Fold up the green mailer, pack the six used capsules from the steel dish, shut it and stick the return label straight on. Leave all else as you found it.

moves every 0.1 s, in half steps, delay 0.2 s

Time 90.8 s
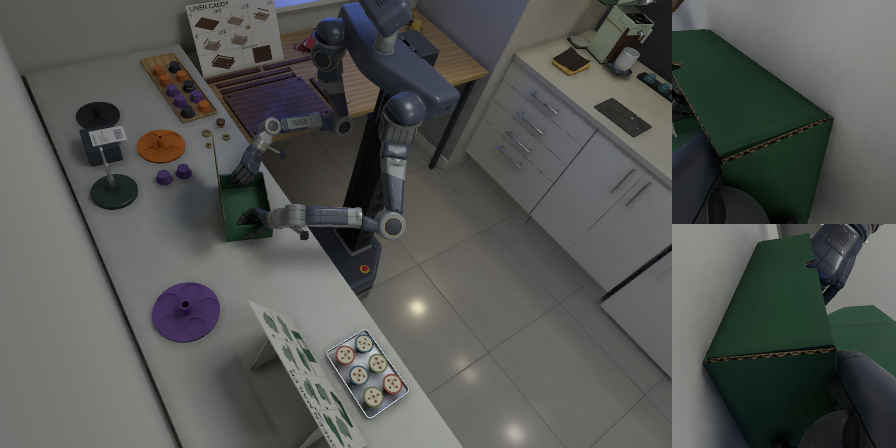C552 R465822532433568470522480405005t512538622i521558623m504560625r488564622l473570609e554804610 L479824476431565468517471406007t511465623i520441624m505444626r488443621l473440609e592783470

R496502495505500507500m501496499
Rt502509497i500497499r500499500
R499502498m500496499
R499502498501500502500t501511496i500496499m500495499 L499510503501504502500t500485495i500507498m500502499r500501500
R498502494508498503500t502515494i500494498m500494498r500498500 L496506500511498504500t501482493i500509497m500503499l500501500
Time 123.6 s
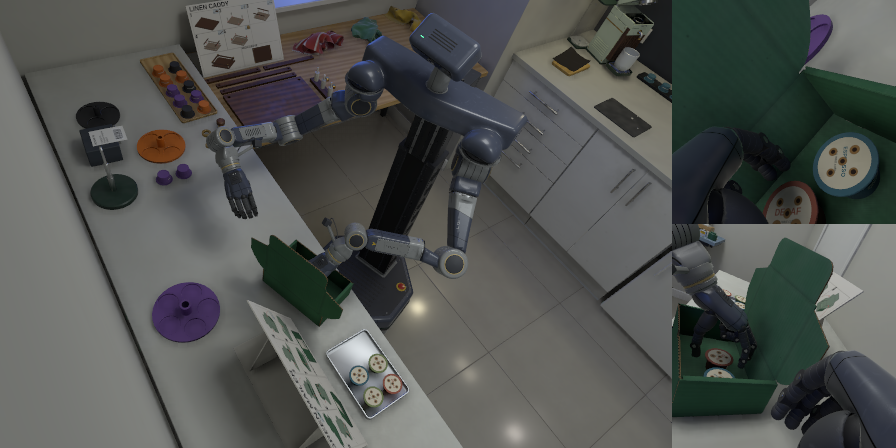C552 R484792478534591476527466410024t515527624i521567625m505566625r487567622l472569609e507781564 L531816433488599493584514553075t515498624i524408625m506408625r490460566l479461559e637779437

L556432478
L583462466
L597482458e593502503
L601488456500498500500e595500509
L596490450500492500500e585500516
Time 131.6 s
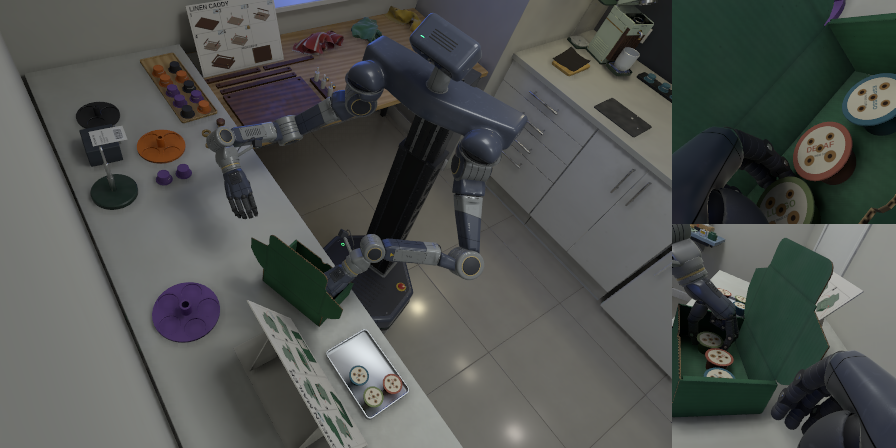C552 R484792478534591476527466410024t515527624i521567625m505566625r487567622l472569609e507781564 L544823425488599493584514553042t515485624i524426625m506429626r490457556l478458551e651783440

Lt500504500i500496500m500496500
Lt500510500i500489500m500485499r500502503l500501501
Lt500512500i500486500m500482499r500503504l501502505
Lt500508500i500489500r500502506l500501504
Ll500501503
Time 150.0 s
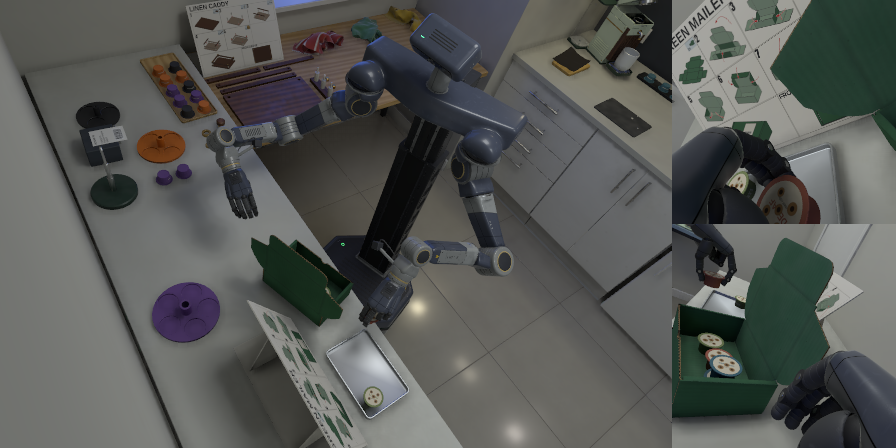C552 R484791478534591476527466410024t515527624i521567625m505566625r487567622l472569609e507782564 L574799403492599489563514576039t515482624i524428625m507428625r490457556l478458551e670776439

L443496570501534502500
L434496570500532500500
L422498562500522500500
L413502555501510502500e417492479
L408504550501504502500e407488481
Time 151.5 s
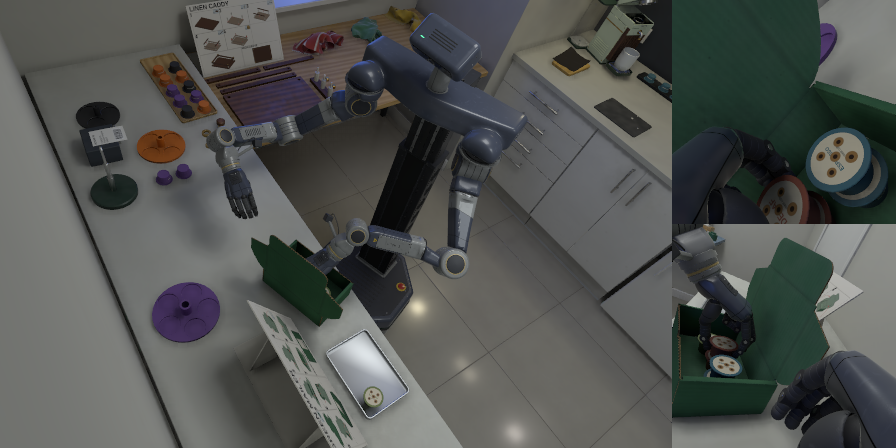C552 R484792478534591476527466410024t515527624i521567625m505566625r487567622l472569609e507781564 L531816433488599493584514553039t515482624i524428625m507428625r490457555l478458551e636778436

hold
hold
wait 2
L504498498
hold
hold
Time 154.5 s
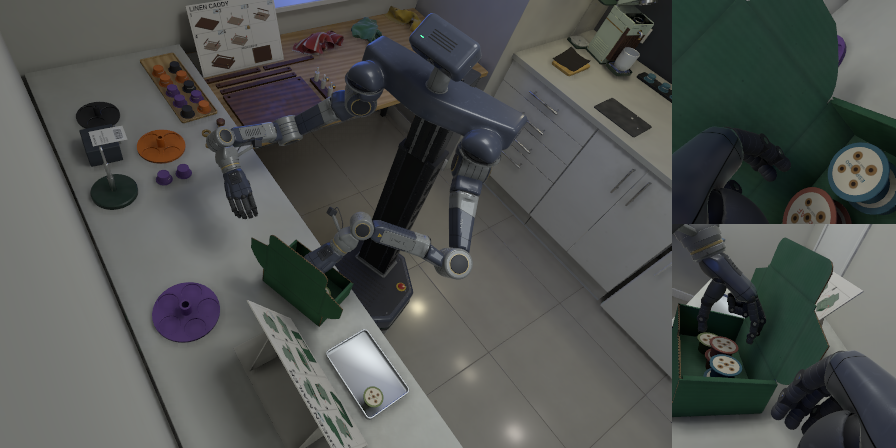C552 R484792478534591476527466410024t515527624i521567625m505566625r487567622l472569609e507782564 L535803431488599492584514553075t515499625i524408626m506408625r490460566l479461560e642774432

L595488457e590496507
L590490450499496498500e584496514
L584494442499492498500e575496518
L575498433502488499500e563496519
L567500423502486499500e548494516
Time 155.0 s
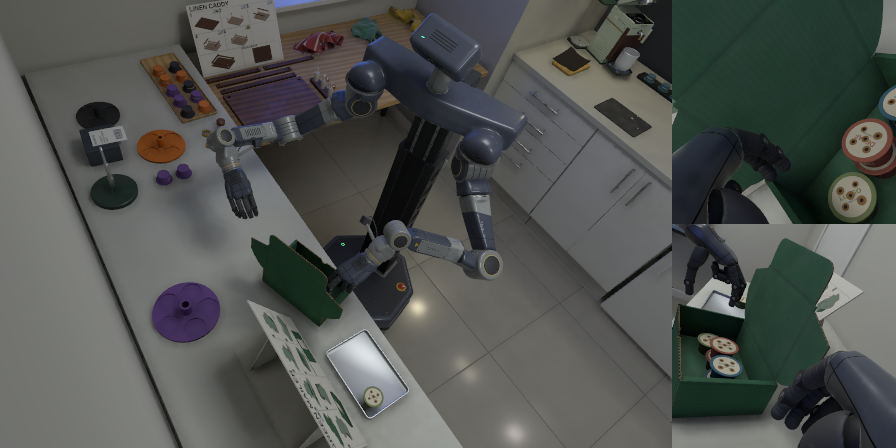C552 R484791478534591476527466410024t515527624i521567625m505566625r487567622l472569609e507782564 L560799419488599492583514554075t515499625i524408626m506408625r490460566l479461560e666774436

L562502417500484500500e538492512
L552504412500482500500e523490503
L538504407500484500500e508486492
L525504402499486498500
L514504400497486499500
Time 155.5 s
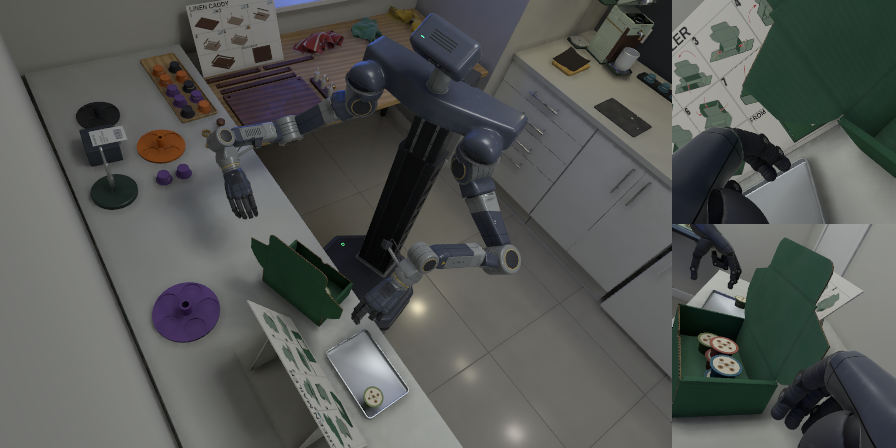C552 R484792478534591476527466410024t515527624i521567625m505566625r487567622l472569609e507782564 L577800396489599491574514566075t515499625i524408626m506408625r490460566l479461560e676772438

L509504400498488501500
L507506399500488500500
L506508402500488500500e464474472
L506512408498490501500e461476475
L505524420498492501500e460486482
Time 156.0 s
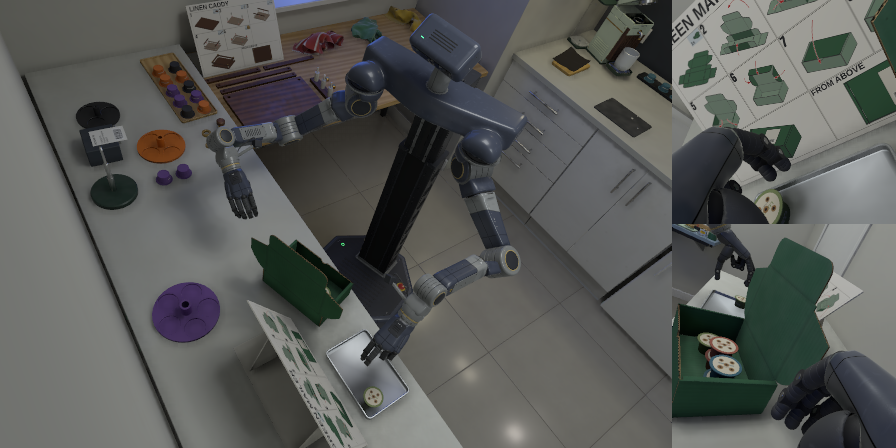C552 R484791478534591476527466410024t515527624i521567625m505566625r487567622l472569609e507782564 L580802368491599491566513574075t515499625i524408626m506408625r490460566l479461560e668766431

L504540437498494501500e462496488
L504550453
L504556463
L501546478
L501520493
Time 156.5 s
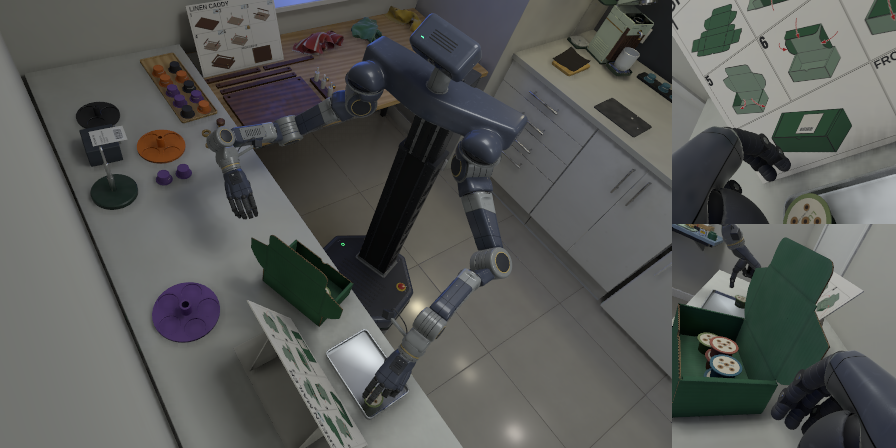C552 R484792478534591476527466410024t515527624i521567625m505566625r487567622l472569609e507782564 L582812348492599490562513578075t515499625i524408626m506408625r490460566l479461560e658765428

hold
L502498504
hold
hold
hold
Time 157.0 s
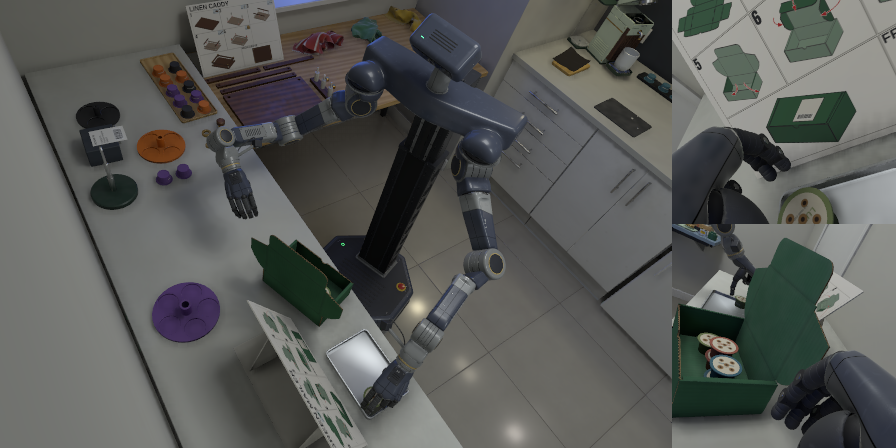C552 R484791478534591476527466410024t515527624i521567625m505566625r487567622l472569609e507782564 L582816346492599489562514578075t515499625i524408626m506408625r490460566l479461560e657766428

L499498503
L500498504
L500498504
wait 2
L501518502t500496500i500504500m501505500
L501536502
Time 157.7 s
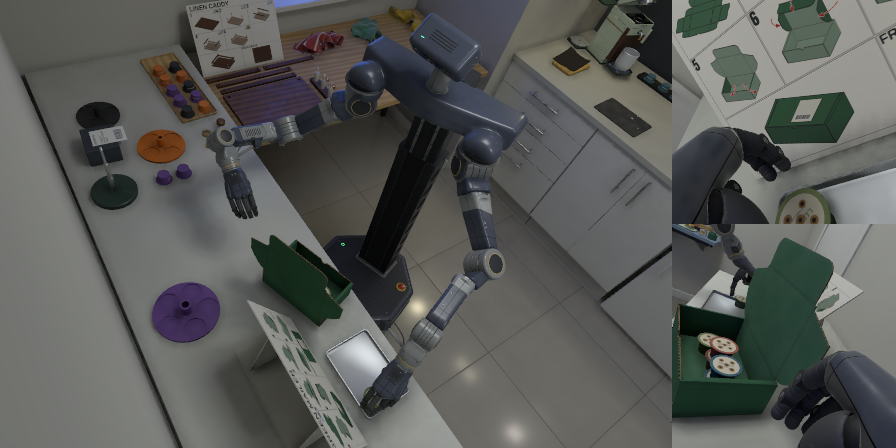C552 R484791478534591476527466410024t515527624i521567625m505566625r487567622l472569609e507782564 L581816347492599489562514578075t515499625i524408626m506408625r490460566l479461560e657766428

L501530502t500496500i500504500m500505500
L503512501t500496500i500504500m500505500
L503502501t500496500i500504500m500505500
Lt500496500i500504500m500505500
Lt500496500i500504500m500505500
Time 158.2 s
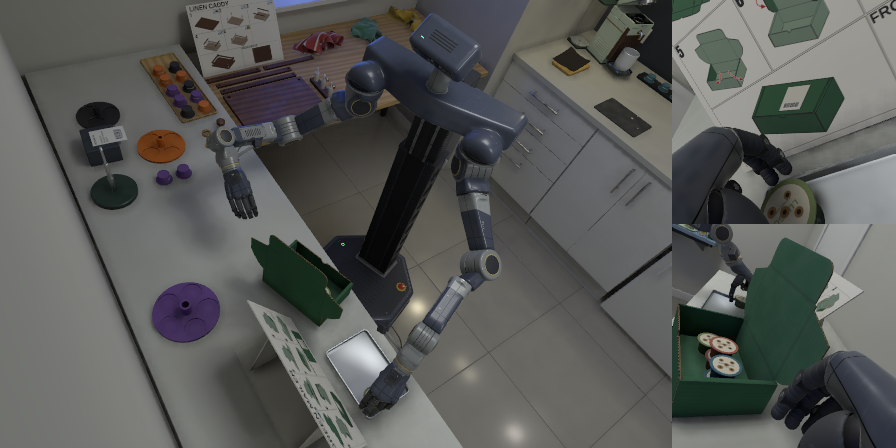C552 R484792478534591476527466410024t515527624i521567625m505566625r487567622l472569609e507782564 L581822346492599489562514578063t515493625i524414626m506416625r490460566l479461560e655768429

Lt500496500i500504500m500505500
Lt500496500i500505500m500505500
Lt500496500i500505500m500505500
L502498504t500496500i500505500m500505500
L502496504t500496500i500506500m500505500
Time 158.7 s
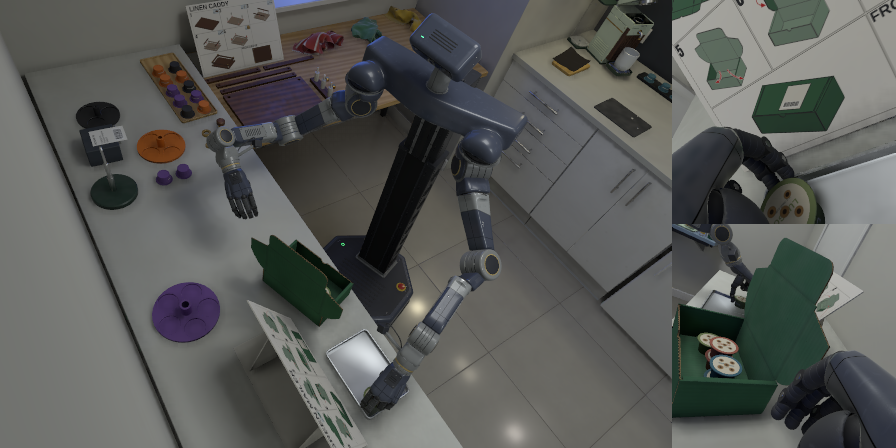C552 R484792478534591476527466410024t515527624i521567625m505566625r487567622l472569609e507782564 L581822346492599489562514578050t515488625i524421626m506423625r490460566l479461560e655768429

L501486502t500501500i500502500m500505500
L501472502t500499500m500501500
L501452502t500493499i500502499m500501499r500500499l500500499
L502440504t500488499i499505499m500503499r500500497l501500498e510474489
L503458503t500487498i499506499m500505498l501500497
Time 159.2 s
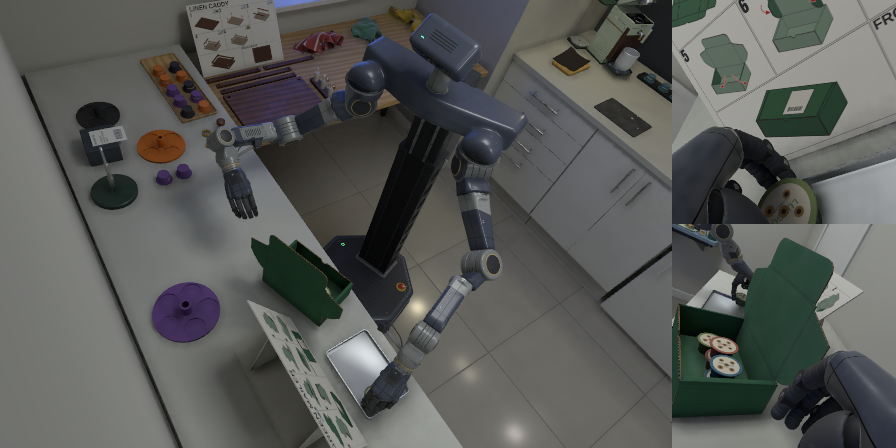C552 R484792478534591476527466410024t515527624i521567625m505566625r487567622l472569609e507782564 L581818347492599489562514578045t515487625i524425626m506428626r490460566l479461560e656766429

Lt500491499m500506498r500500497
L501498502t501490499i500507499m500508498r500500497l501500497
Lr500500497
L501492506r500500497l500500498
L500468535t500489498i499504499r500499497l500500498
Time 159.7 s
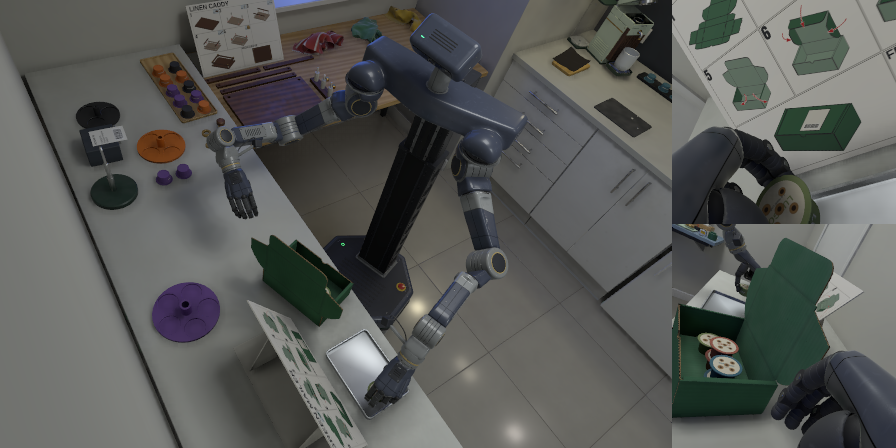C552 R484792478534591476527466410024t515527624i521567625m505566625r487567622l472569609e507782564 L581811347492599489562514578039t516482624i524428625m507429625r490460561l479461556e658764428

L498446566
L497452589500506500500i499504500r500499498l500499498
L497472599500510500500e544514520
L495488605500512500500e541518524
L496492606502512499500r499499499l500499499e533520525
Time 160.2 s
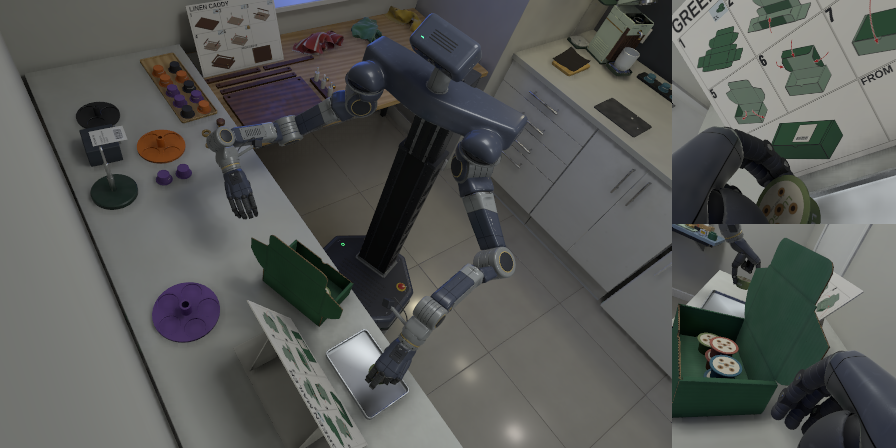C552 R484791478534591476527466410024t515527624i521567625m505566625r487567622l472569609e507782564 L580802361491599489564514576039t516482624i524428625m507429625r490459558l479460552e668766431

L496494606502512499500e528522525
L493494605502512499500e523520523
L484494605502514499500t499489499r500499499l500499499e512518517
L474494602502516499500e499514509
L461496595502516499500e484510498
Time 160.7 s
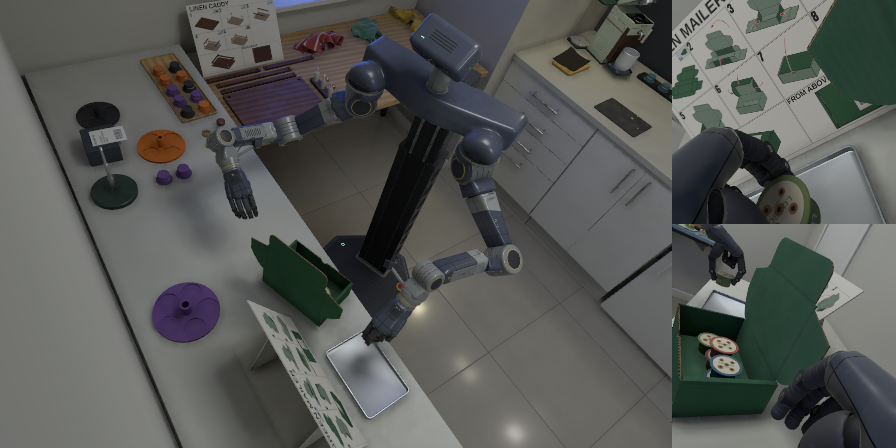C552 R484791478534591476527466410024t515527624i521567625m505566625r487567622l472569609e507782564 L578800390490599490572514568039t516482624i524428625m507429625r490458557l478459551e675772438

L447496590502518499500e467506490
L439496585500518500500e456504484
L434496579500516500500e444504481
L425500567503512501500e430502478
L416506553e419498478
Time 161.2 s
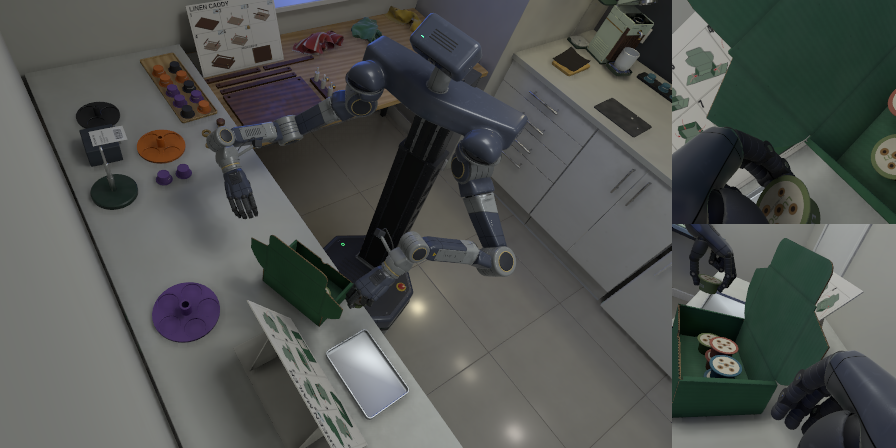C552 R484792478534591476527466410024t515527624i521567625m505566625r487567622l472569609e507781564 L564799415489599492582514556039t515483624i524428625m507429625r490457556l478458551e666774436

L422526536500502500500
L435546521
L463558510
L490560502
L504546498
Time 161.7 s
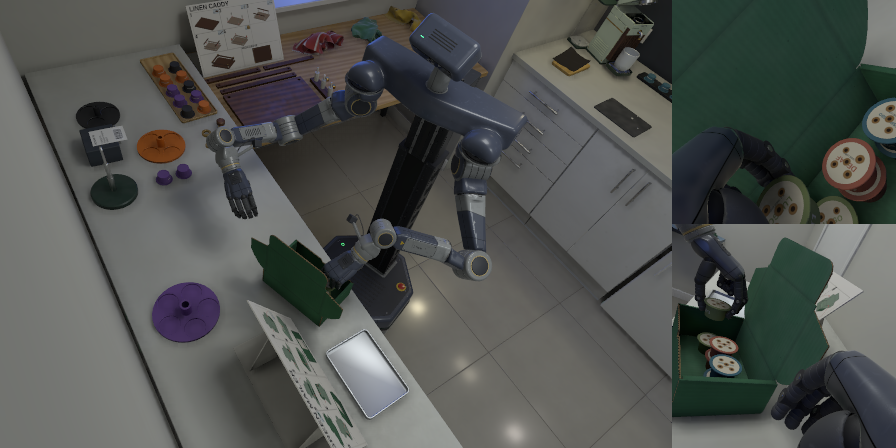C552 R484792478534591476527466410024t515527624i521567625m505566625r487567622l472569609e507781564 L544806426489599493584513553039t515483624i524428625m507429625r490457556l478458551e649776434

L504530500e506510508
L502514499e503502501
L502504499e502500499
hold
hold
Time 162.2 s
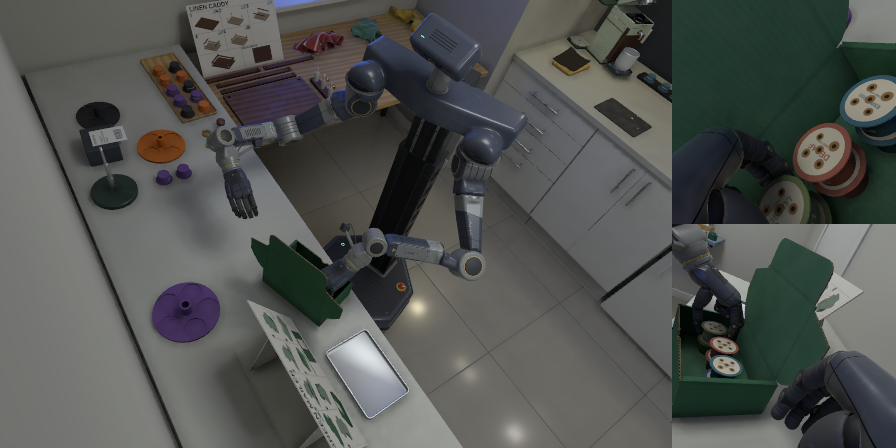C552 R484792478534591476527466410024t515527624i521567625m505566625r487567622l472569609e507782564 L543816425488599493584514553039t515483624i524428625m507429625r490457556l478458551e650779437

hold
hold
L504498500
hold
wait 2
Lt500494499i500502499m500503499
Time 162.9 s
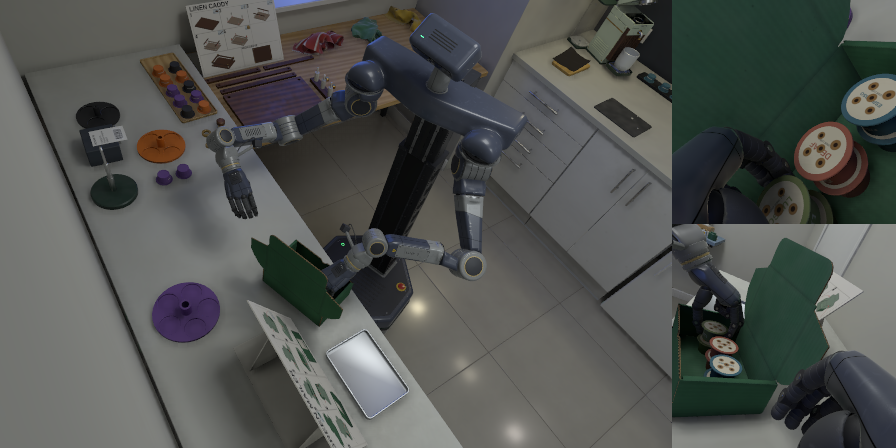C552 R484792478534591476527466410024t515527624i521567625m505566625r487567622l472569609e507782564 L544816425488599493584514553040t515483624i524428625m507429625r490457556l478458551e650779437

Lt500501500i500501500m500501500
L502498499t500502500i500498500m500499500
Lt500502500i500497500m500497500
L503498501t500503500i500496500m500496500
Lt500507500i500491500m500490500r500501502l500501501
Lt500510500i500488500m500487500r500503503l501502505
Lt500506500i500491500r500502506l501501504
Lt500502500r500501504l501502504
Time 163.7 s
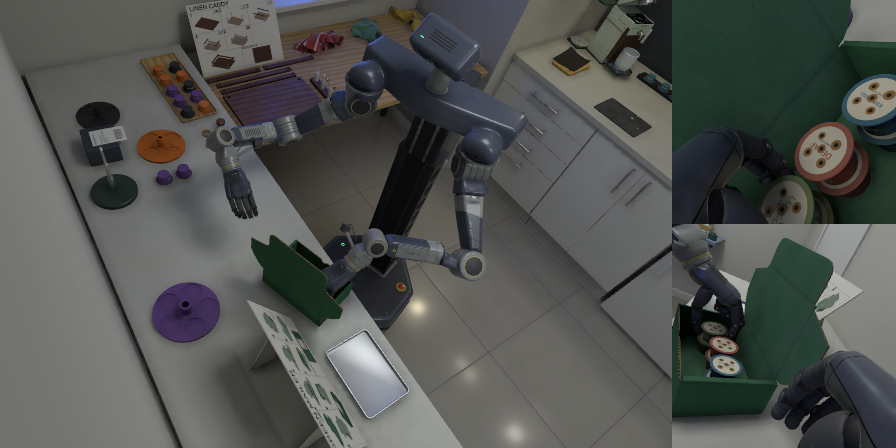C552 R484792478534591476527466410024t515527624i521567625m505566625r487567622l472569609e507782564 L544815425488599493584514553054t515490624i524420625m507421625r490458557l478459551e650779437

Ll500501504
Lr500500502l500500504
Lr500500502
L503498501r500500502
L503496501r500500502l501500501
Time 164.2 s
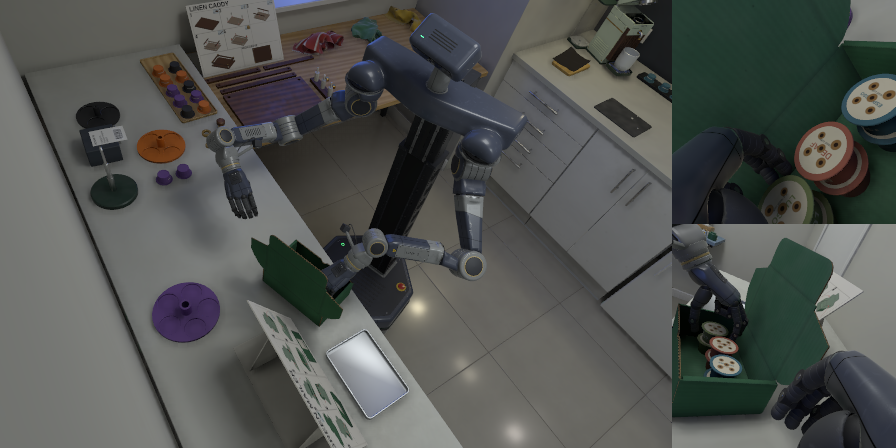C552 R484792478534591476527466410024t515527624i521567625m505566625r487567622l472569609e507782564 L544815425488599493584514553065t515494624i524413625m507413625r490460563l478461559e650779437

Lr500500502
hold
L501482502
L501456502
L503438501
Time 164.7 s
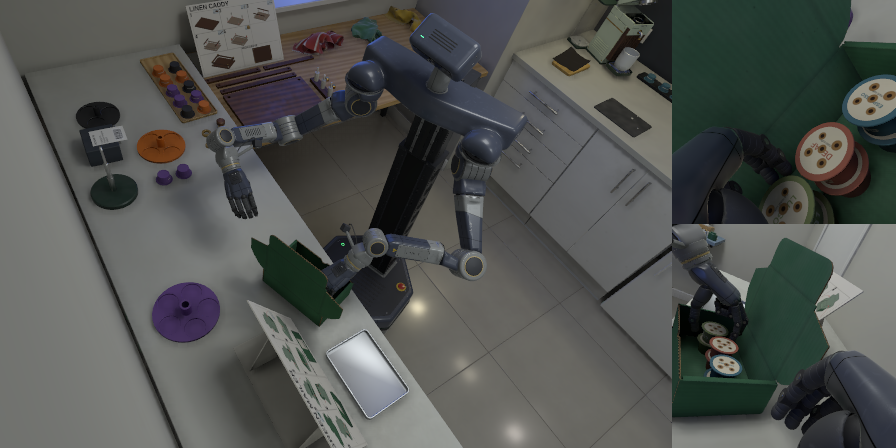C552 R484792478534591476527466410024t515527624i521567625m505566625r487567622l472569609e507782564 L544815425489599493584513553065t515494624i524413625m507413625r490460565l479461560e650779436

L503432501e490468476
L501448502e489472479
L501476502
hold
L503498501
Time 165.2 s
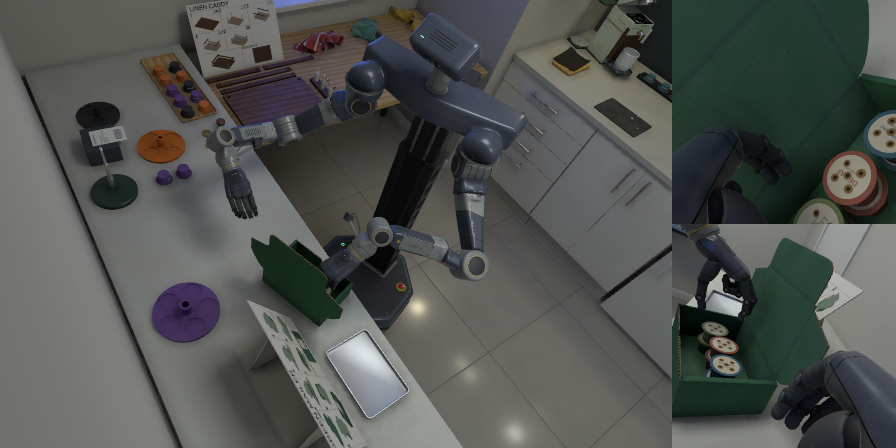C552 R484792478534591476527466410024t515527624i521567625m505566625r487567622l472569609e507782564 L544801425488599493584514553065t515494624i524413625m507413625r490460565l479461560e648773431

hold
R501498497502504495500t500491500i500508500m499508500r500508500l500508500 L498478505498496501500t500491500i500508500m500508500
R499494492505514482500t500483500i500517500m499517500r500516500l500516500 L488440514497488503500t500487500i500512500m500512500
R496492491509522475500t500477500i500523500m500522500r500522500l499521499 L481412521497482503500t500488500i500512500m500512500e446462480
R496492491508524473500t500482500i500517500m500517500l500515498 L479404522497480503500t500490500i500512500m500512500e436450478
R495494489508524473500r500510500l501507498 L477404523495480504500t500491500i500507500m500507500e432448484
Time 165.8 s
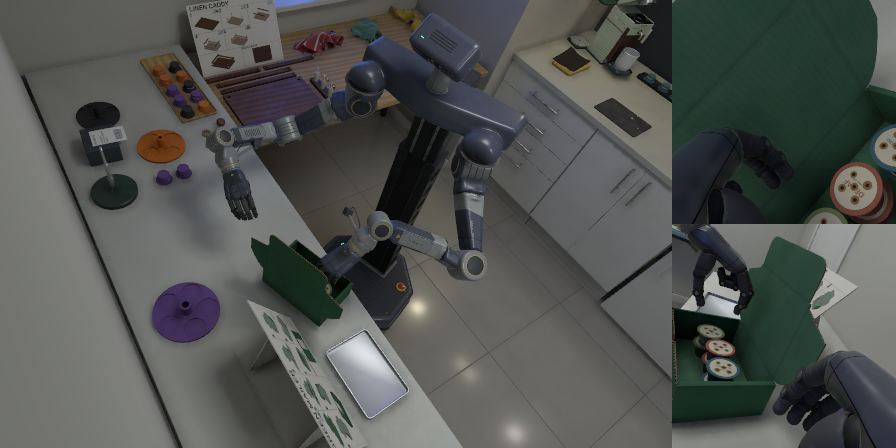C552 R484791477540588476517467407048t515515625i521579626m504579625r487579622l472582610e506782563 L542792427487599491580516557046t515484624i524423626m507423625r490460565l479461560e641768429

R497494488508524473500l501502499 L475406524495480504500t500492500i500506500m500505500e427442488
R499492487508524473500 L470410522497482503500t500497500i500504500m500504500
R499492487510524472500 L461414521499484503500t500501500i500501500m500501500
R499492487508524473500 L448422520498486501500t500496499i500504499m500504499r500499499l500500499
R499494487506524473500 L436432519500486500500t500498500i500501500m500501500r500500501l500501500
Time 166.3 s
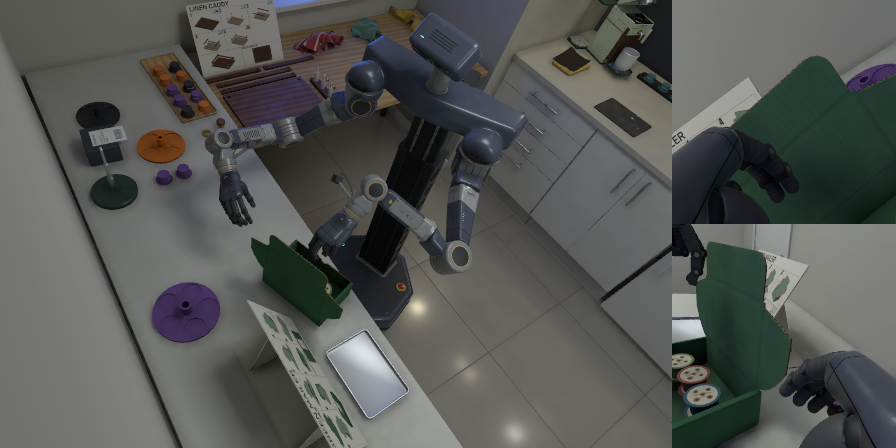C552 R483789473557577472487474404076t515501625i521592626m504592625r487593622l473591608e508783562 L534766433486598486568520571025t515473624i524434626m507433625r490460565l479461560e621753427

R498494486506524473500 L429446507505490496500t500497499i500502499m500502499r500500501l500500499
R501496482505524472500e504504500 L426460490509494492500t500501500i500499500m500499500l501500500e432444534
R505496476502522473500 L428478474516496487500e438450538
R506496473500522474500 L433492461520498485500t500501501e443452540
R507496471497522473500 L450500465517500488500
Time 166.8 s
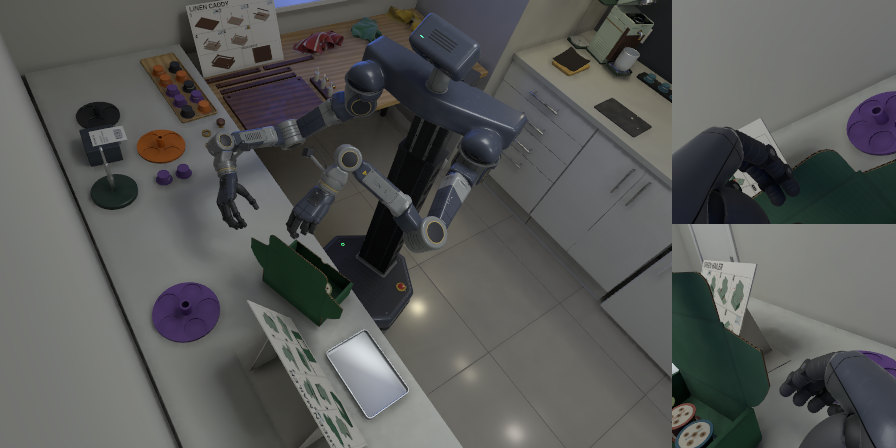C552 R482787468568562461460487409076t515501625i521592626m504592625r487593622l473591608e510785562 L514751434493599490561513578021t515471624i524435625m507435625r490460566l479461559e599737436

R510498467494524472500 L478500479
R511498465493524473500 L499500494502500499500
R513498464491524473500
R511498469492518477500 L504500500499500503500
R506498484497510488500
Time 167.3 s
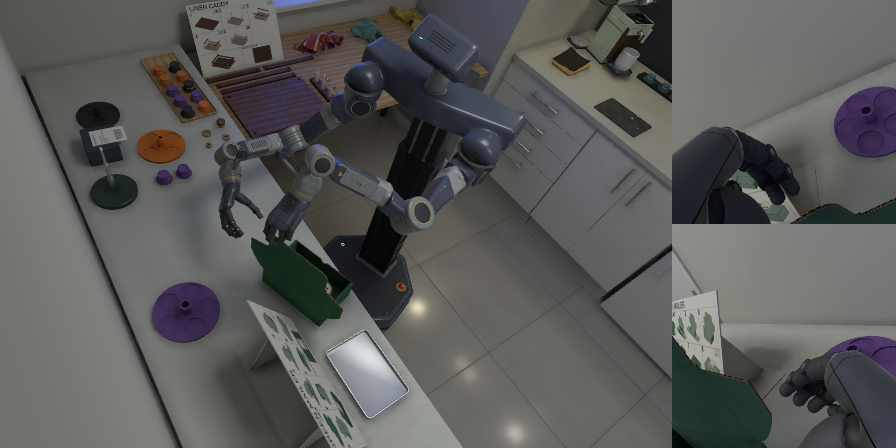C552 R484786458572541444439497421076t515501625i521592626m504592625r487593622l473591608e516792560 L506751429501600500561499579022t515472625i524435625m507434625r490460566l479461559e594732440

L502500499
hold
hold
hold
hold
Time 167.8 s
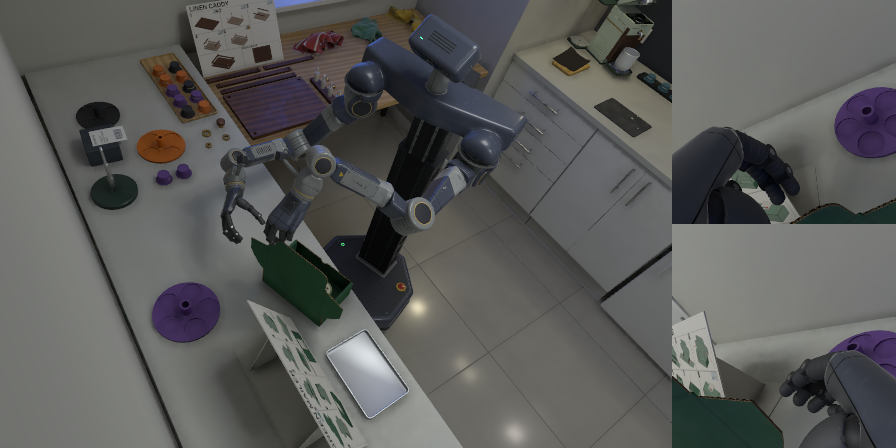C552 R484786455571534438434500425076t515501625i521592626m504592625r487593622l473591608e518793560 L505751429500600500561500579022t515472625i524435625m507434625r490460566l479461559e594732440

R504498500 L506500499
hold
R504498500 L504498500
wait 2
R514500496 L504528505t500496500i500502501m500503501
R524500490498500501500 L503558507500502500500t500494500i500504501m500504501
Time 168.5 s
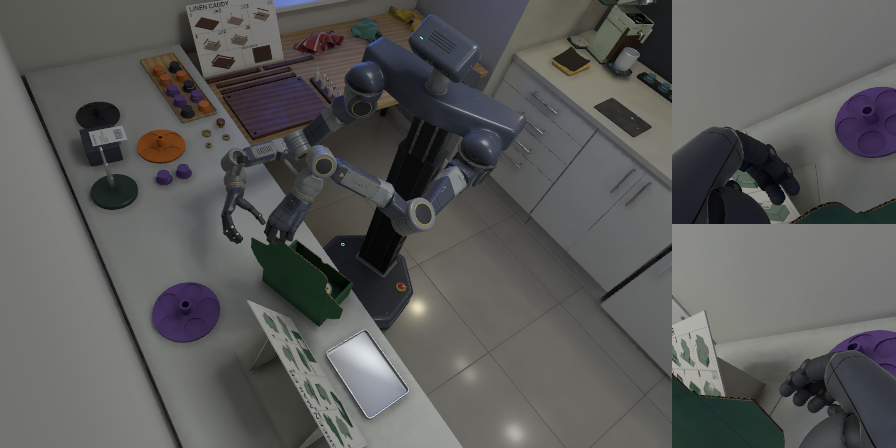C552 R485786455571534438434500425076t515501625i521592626m504592625r487593622l473591608e518793560 L506751428500600500561500579022t515472625i524435625m507434625r490460566l479461559e594732440

R528498484e509498496 L504560505t500494500i500505500m500505500
R529498481 L504546500t500495500i500507500m500506500
R529498481 L504528500t500495500i500507500m500506500
R525498483 L505516502t500495500i500507500m500506500
R517498488 L503506501t500495499i500507499m500506499
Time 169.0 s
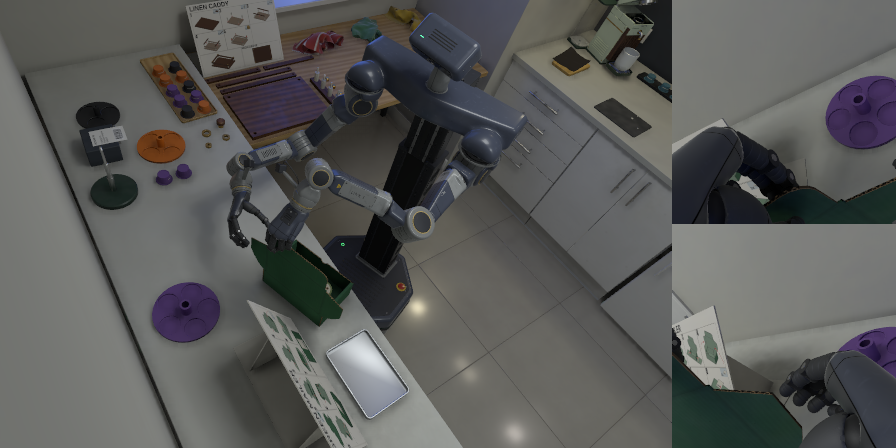C552 R491786450571534438434500425076t515501625i521592626m504592625r487593622l473591608e521794559 L506764429500600500562500578007t515464625i524443626m507442626r490460566l479461559e596741439

Lt500495499i500502499m500506499
R504498498 Lt501492497i498506498m499504498
R504498500 Lt503477490i496513495m498510494r500499498l500500498
R506498504 L503506503t505464480i495520491m498517489r500500497
R508500509 L503508503t505462477i495521489m499518488r500500497l500500497
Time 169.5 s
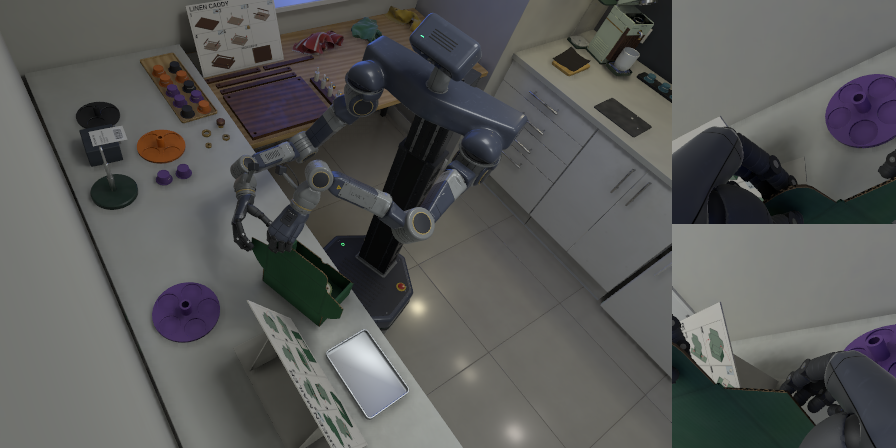C552 R493786449571534438434500425076t515501625i521592626m504592625r487593622l473591608e521794558 L506764429500600499562501578000t515460624i524447626m506447625r490460564l479461559e596741439

R515498515500504500500 Lm499518489r500500497
R522498521500506500500 Lm499517490r500500497l501499498
R530498524500508500500 Lt506463478r500500497l501499498
R536500524500512500500 L503508501l500499498
R545500518500512500500i500498500 Lr500499497l500500498
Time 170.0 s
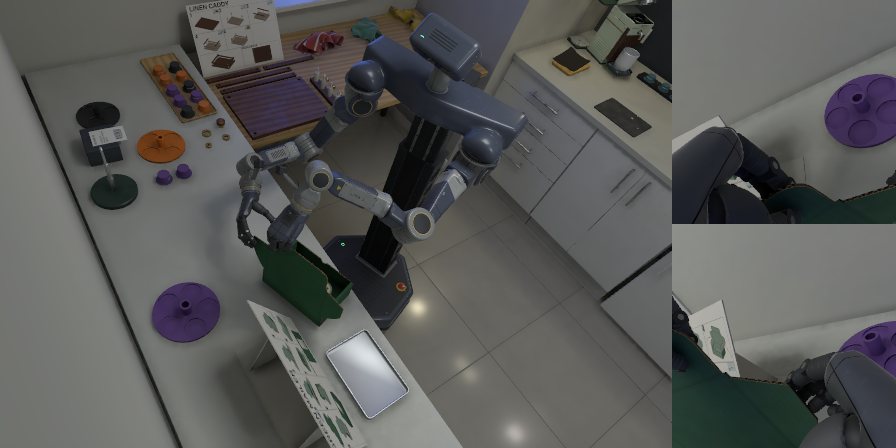C552 R497786453568534435431500428077t515501625i521594625m504593625r487593622l473591608e528798561 L506765429500600500562501578000t515459623i523448625m506447624r490460560l479460555e596741439

R551498513500512500500i500497500
R554498503500512500500i500495500m500498500 Ll500499498
R554498494500512500500
R552500484500512500500i500494501 Lr499499499
R551500476500510500500i500493501
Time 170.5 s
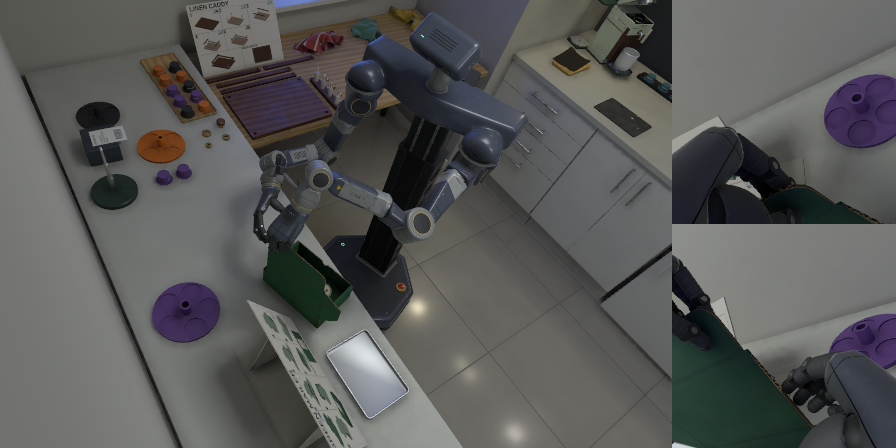C552 R509786456558534426422500438077t515501625i521595625m504592625r487593622l473592608e546805563 L506765430499600500562501578000t515459623i523448625m506447625r490459557l478459552e596741439

R546500469500510500500
R541500463500510500500i501493501
R532500458500508500500
R524500455500508500500e471498493
R516500456501510502500i501499500e466496491
